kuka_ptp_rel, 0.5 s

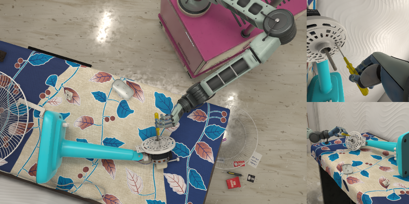R joints -109 60 -75 113 -124 37 137, 756 432 152, 94 -30 -18, 35 72 60, 6, tips 19 34 103, 15 56 107, 3 50 106, -11 45 101, -15 30 77. Camera 784 449 1352, -4 -9 -100, -88 47 0

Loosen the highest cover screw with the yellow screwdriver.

PTP_REL {A1 -0.51, A2 -6.38, A3 -1.67, A4 -6.74, A5 38.81, A6 -18.19, A7 -34.93}
GRIP(0.0)
